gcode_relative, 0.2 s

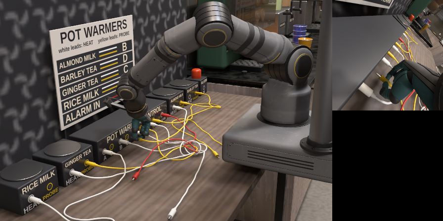R 479 107 845, 7 17 -98, -4 -98 -17, 0, tips 15 29 90, 16 45 92, 6 38 53. Base. Camera -164 1090 1358, 46 -83 -33, -88 -48 -2

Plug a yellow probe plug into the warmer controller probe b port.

G91 G1 X7.0 Y-0.3 Z-0.5 A-0.2 B0.2 C0.1 S0.3
